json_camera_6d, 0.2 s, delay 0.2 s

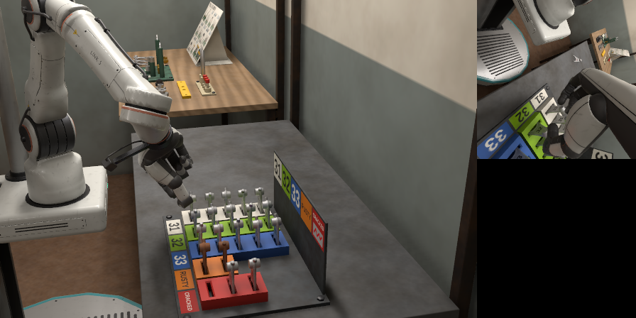R -130 95 1259, 45 80 41, -42 -22 88, 29, tips 23 31 155, 23 102 157, 9 62 105, -14 57 94, -30 55 84. Base. Camera 665, -2 -92 -38
{"arm": {"position": [-0.130, 0.095, 1.259], "rotation": [-0.791, 0.564, -0.238, -0.419, -0.216, 0.882], "gripper": 0.029, "thumb": [0.023, 0.031, 0.155], "index": [0.023, 0.102, 0.157], "middle": [0.009, 0.062, 0.105], "ring": [-0.014, 0.057, 0.094], "little": [-0.030, 0.055, 0.084]}, "base": [0.000, 0.000, 0.000]}

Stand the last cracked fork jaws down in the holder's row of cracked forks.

{"arm": {"position": [-0.156, 0.062, 1.369], "rotation": [-0.803, 0.356, -0.478, -0.551, -0.135, 0.824], "gripper": 0.029, "thumb": [0.023, 0.031, 0.156], "index": [0.023, 0.101, 0.157], "middle": [0.009, 0.061, 0.104], "ring": [-0.014, 0.057, 0.093], "little": [-0.030, 0.056, 0.084]}, "base": [0.000, 0.000, 0.000]}
